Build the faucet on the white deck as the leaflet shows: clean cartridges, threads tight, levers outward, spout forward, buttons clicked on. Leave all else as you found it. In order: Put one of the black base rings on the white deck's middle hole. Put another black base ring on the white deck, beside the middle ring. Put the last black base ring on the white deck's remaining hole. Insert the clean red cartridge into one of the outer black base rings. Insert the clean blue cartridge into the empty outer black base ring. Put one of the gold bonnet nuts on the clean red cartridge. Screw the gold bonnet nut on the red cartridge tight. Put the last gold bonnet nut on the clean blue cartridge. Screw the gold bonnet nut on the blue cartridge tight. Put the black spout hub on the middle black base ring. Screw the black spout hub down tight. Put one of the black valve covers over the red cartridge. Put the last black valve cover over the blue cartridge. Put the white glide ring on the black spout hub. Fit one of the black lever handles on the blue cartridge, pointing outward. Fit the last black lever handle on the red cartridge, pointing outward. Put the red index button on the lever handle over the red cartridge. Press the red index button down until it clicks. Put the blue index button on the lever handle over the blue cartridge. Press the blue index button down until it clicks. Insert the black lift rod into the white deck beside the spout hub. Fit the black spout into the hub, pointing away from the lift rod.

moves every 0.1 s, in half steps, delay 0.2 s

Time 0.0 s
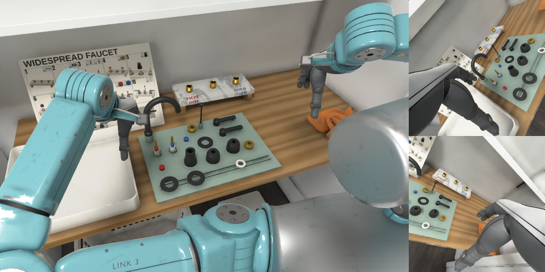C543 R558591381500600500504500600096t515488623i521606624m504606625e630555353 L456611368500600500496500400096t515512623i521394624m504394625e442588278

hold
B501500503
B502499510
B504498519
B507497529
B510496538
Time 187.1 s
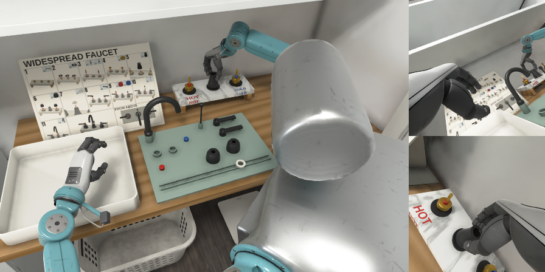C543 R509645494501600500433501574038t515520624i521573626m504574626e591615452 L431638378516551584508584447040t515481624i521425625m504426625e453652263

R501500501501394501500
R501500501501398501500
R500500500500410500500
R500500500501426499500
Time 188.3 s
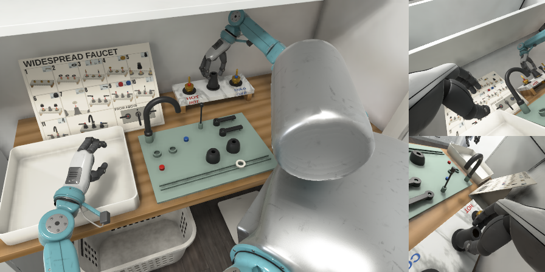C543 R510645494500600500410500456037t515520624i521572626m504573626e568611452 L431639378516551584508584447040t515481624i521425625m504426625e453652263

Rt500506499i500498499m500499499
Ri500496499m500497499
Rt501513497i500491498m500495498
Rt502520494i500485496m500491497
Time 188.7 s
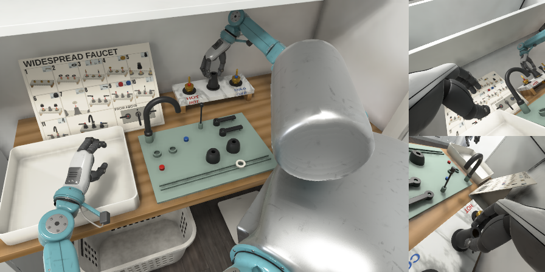C543 R510645494500600500410500456028t515526625i521568626m504569626e568611452 L431639377516551584508584447040t515481624i521425625m504426625e453652263

R499500501500502500500t502522493i499484495m500491497
R499500501500518500500t502523493i499484495m500490497e531506503
R499500501500540500500
R500500500500568500500m501491497
R499500501500592500500
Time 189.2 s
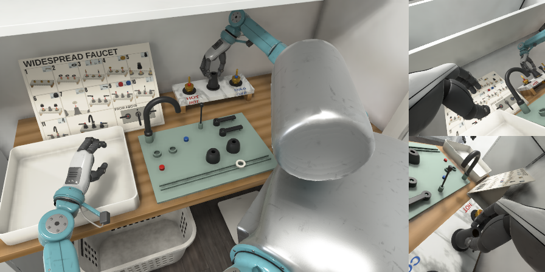C543 R510645494500600500407501464025t516527625i521566626m504567626e571611452 L431638377516551584508584447040t515481624i521425625m504426625e453652263

R499502501501604501500
R500502500500606503500
R499502501500606503500
R499502501500608500500
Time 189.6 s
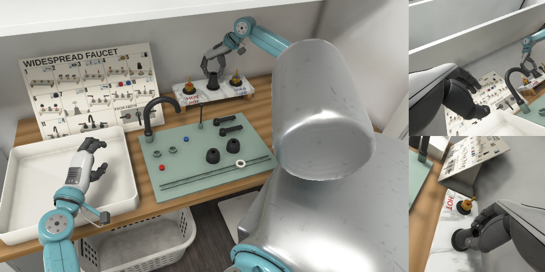C543 R509645494501600500404501528025t516527625i522566626m504567626e589615452 L431639377516551584508584447040t515481624i521425625m504426625e453652263

R499502501500608500500e473494504
R499502501501608501500
R499502501501608501500
R500500503500606500500
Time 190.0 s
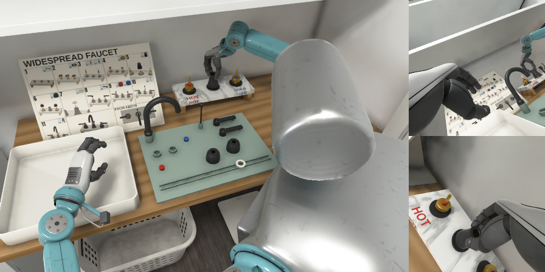C543 R509645495500600499451501587025t515527625i522565625m504567626e590614452 L431639378516551584508584447040t515481624i521425625m504426625e453652263

R500500503500598500500
R499500501501588499500e418492490
R500500500501556499500
hold
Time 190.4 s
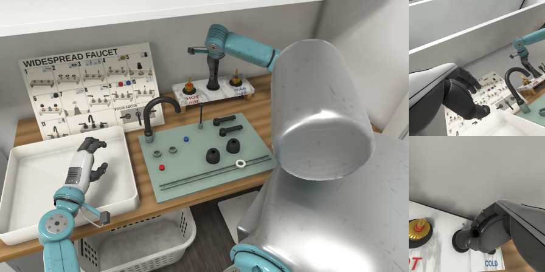C543 R509645495499600500522500598025t515527625i522565625m504567626e574615452 L431639378516552584508584447040t515481624i521425625m504426625e453652263

hold
Rt502519494i499488496m500492497
R499500499500496500500t501507498i500495499m500497499
R500500497500484500500t500499500i500501500m500501500
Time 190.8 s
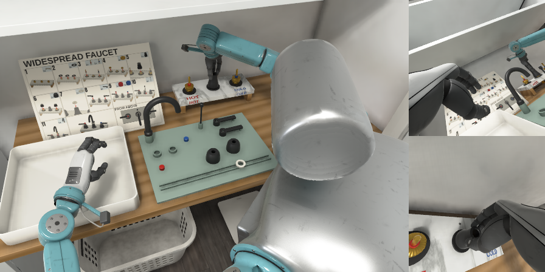C543 R509645495500600500538500593025t515527625i522565625m504567626e567614451 L431638378516552584508584447040t515481624i521425625m504426625e453652263

R500500497500468500500t500499500i500501500m500501500
R500500497499438501500t499498500i500501500m500502500
R500502497497410500500t499498500i500501500m500502500
R503502497500394500500t499495500i500504500m500505500
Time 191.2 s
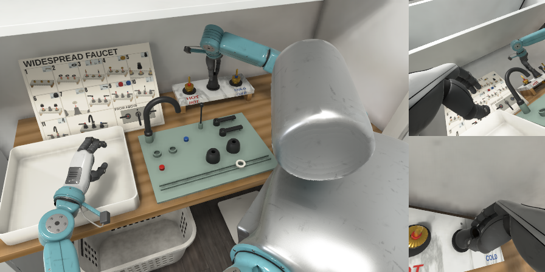C543 R508645495500600500521500598029t515525625i522568626m504569626e571614452 L431639378516551584508584447040t515481624i521425625m504426625e453652263

R501500499500392500500t500495500i499506500
R501498499500392500500t500497500e564490497
R503498500499392501500i500502500m500500499
R504498501499394501500i500500499
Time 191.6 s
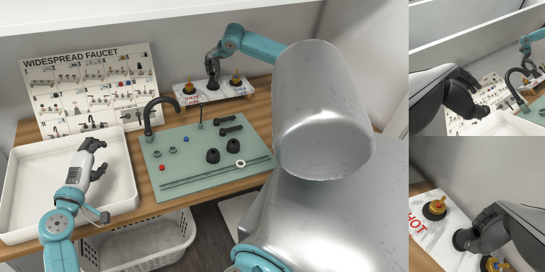C543 R509645494501600500449501586038t515520625i521573626m504574626e587615453 L431638377516551584508584447040t515481624i521425625m504426625e453652263

R503500503499396501500
R501500501499394501500
R501500501499394501500
R501500501501406501500
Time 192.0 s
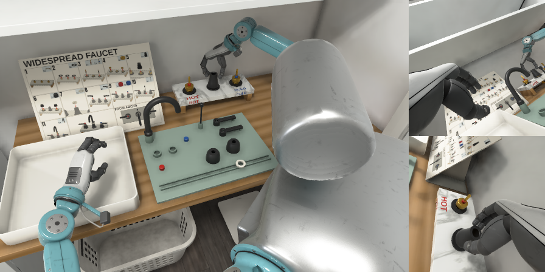C543 R509645494501600500404501526039t515520625i521574625m504574625e591614452 L431639378516551584508584447040t515481624i521425625m504426625e453652263

R500500500501420501500
R500500500503440500500
R501500499501468499500
hold
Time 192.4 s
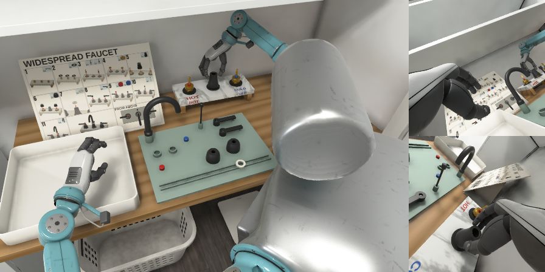C543 R509645495499600499407499463039t515520625i521574625m504574625e575612452 L431639378516552584508584447040t515481624i521425625m504426625e453652263

R501500501
hold
hold
Rt500506499i500496500m500496500
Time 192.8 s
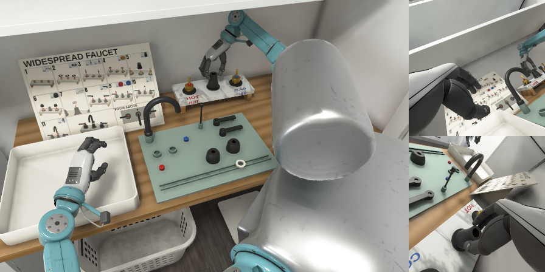C543 R510645494500600500410500456039t515520625i521574625m504574625e568610451 L431638378516552584508584447040t515481624i521425625m504426625e453652263

hold
Rt500505500i500496500m500495500
Rt500498500i500496500m500495500
Ri500496500m500496500
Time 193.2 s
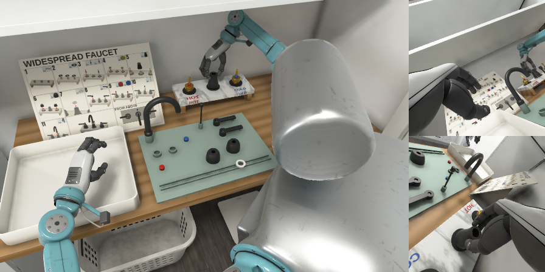C543 R510645495500600500410500456031t515524624i521570625m504570625e568610451 L431639378516551584508584447040t515481624i521425625m504426625e453652263

Rt501500500i500501500m500501500
Rt501509499i500497499m500499499
Rt502517496i499492498m500496498
Rt502522494i499487497m500493498
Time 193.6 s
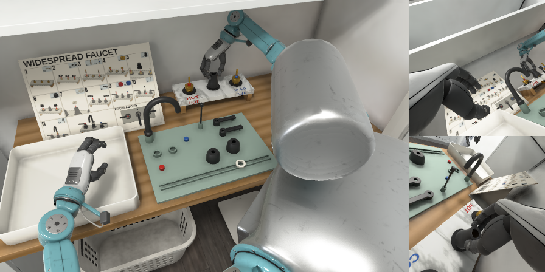C543 R510645494500600500410500456030t515523624i521568625m504568625e568610451 L431639378516551584508584447040t515481624i521425625m504426625e453652263

Rm500493498
R500500500500510500500t501518495
R500500500500528500500t501514497i500491498m501495499
R499500501500552500500
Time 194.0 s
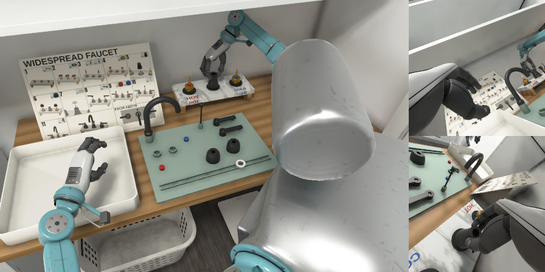C543 R510645495500600500410500456026t515526624i521567625m504567625e568610451 L431639378516551584508584447040t515481624i521425625m504426625e453652263

R499500501500576500500t501515496m501494498e593518504
R499500499500594500500t502519495i499489497m500493498
R499502499500604503500t502521494i499487496m500492497
R497502500500606503500
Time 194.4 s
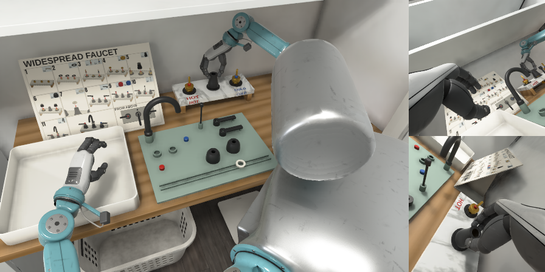C543 R510645494501600500400501498026t515526624i522567625m504567625e582614453 L431639377516551584508584447040t515481624i521425625m504426625e453652263

R497502500499606501500
R496502501499606501500
R496502501500608500500
R497500503500608500500e441496505
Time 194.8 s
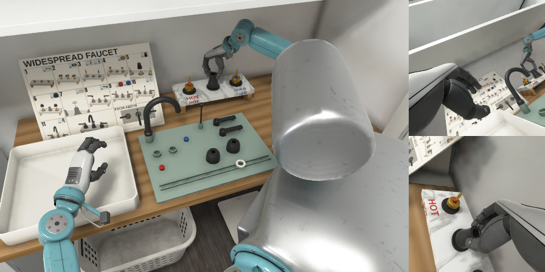C543 R509645494500600500426500567025t515527624i522567625m504567625e593614452 L431639378516551584508584447040t515481624i521425625m504426625e453652263

R497500503500608500500
R497500503500604500500
R499500501500596500500
R499500501500578500500
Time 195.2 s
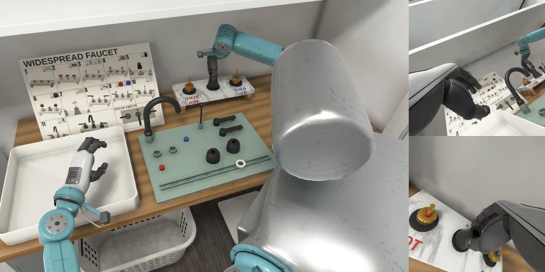C543 R509645495500600500494500600025t515526624i522566625m504567625e582614453 L431639377516551584508584447040t515481624i521425625m504426625e453652263

R500500500500544500500
hold
R500500500499502499500t503519494i499489496
Rt503514496i499492498m500494498
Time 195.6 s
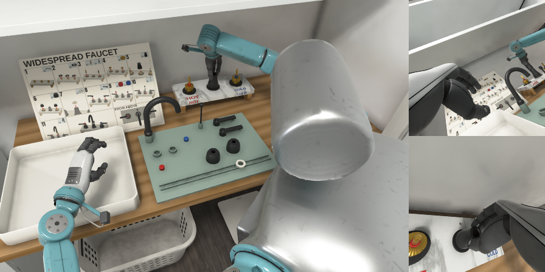C543 R509645495499600501538500593025t514527624i522566625m504567625e568614451 L431639378516552584508584447040t515481624i521425625m504426625e453652263

hold
Rt502509498i499495499m500496499
R499500499500498500500t500502500i500499500m500499500
R499500499500492500500t499499500i501500500m500501500
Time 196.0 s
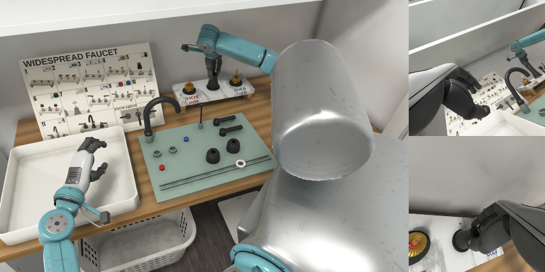C543 R509645495500600500538500592026t515526624i522567625m504567625e567614451 L431639378516551584508584447040t515481624i521425625m504426625e453652263

R500502500500480500500t500499500i500501500m500501500
R500502500500460500500t500498500i500501500m500502500
R501502499500430500500t500498500i500502500m501503500e569496508
R501500499500404500500t500496500i500503500m501504500
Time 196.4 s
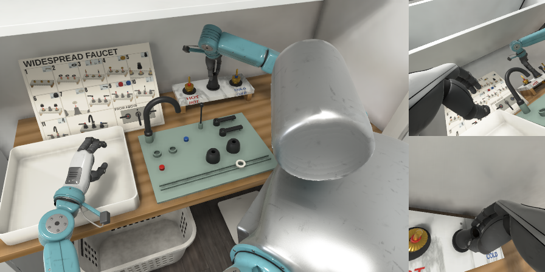C543 R508645495500600500528500596029t515524624i522568625m503569626e569614452 L431639378516551584508584447040t515481624i521425625m504426625e453652263

R503500497500394500500
R503500497499392501500i500502500
R501500499499390501500i499502500
R503498500499392501500
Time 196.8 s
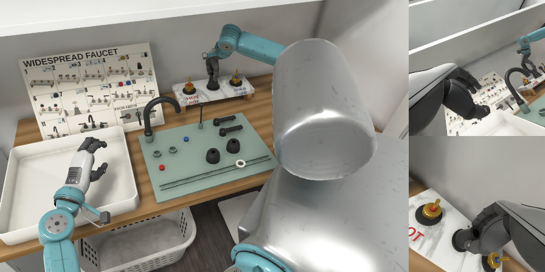C543 R509645495500600500471500596036t514521624i522571625m504573626e585614453 L431638377516551584508584447040t515481624i521425625m504426625e454652263

R503498500500394500500
R503500500500396500500
R501500501500394500500
R501500501499396501500
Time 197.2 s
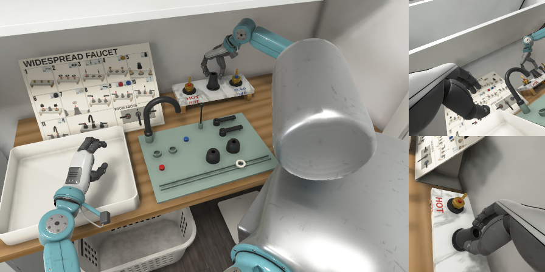C543 R509645494501600500408501539038t514520624i521573625m504573626e592614452 L431639378516551584508584447040t515481624i521425625m504426625e453652263

R501500501499408501500
R501500501501422501500
R501500499503450500500
R501500499501480499500
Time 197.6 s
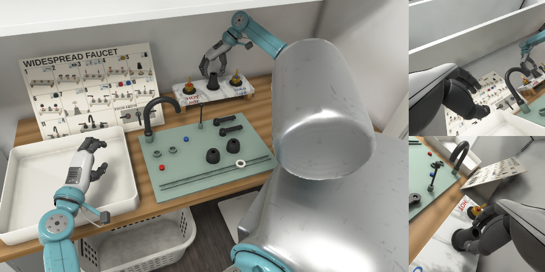C543 R510645495500600499404499471038t514520624i521573625m504573626e578614453 L431639378516552584508584447040t515481624i521425625m504426625e453652263

hold
hold
Rt501502500i500498500m500498500
Rt501505500i500495500m500494500
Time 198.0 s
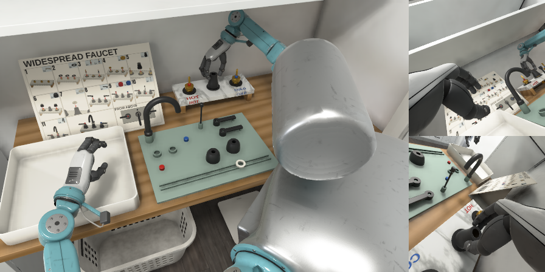C543 R510645494500600500410500456038t514520624i521573625m504573626e568610451 L431638378516552584508584447040t515481624i521425625m504426625e453652263

Ri500495500
Rt500505500i500495500m500494500
Rt500504500i500495500m500499500
Rt500502499i500498499m500498499
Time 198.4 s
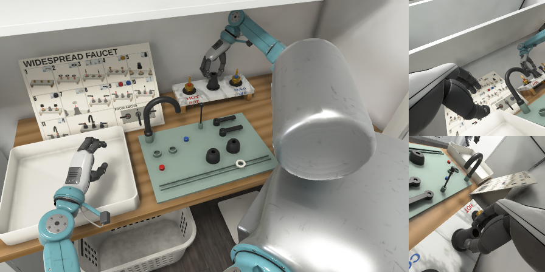C543 R510645494500600500410500456029t515525624i521568626m504568626e568610451 L431639378516551584508584447040t515481624i521425625m504426625e453652263

Rt501510497i500494498m500495498
Rt501519494i500489496m500492497
Rt502521494i499486496m500492497
R500500500500514500500m500491497
R500500500500536500500e564516508
R500500500500564500500
R500500500500586500500t501520494i500487496
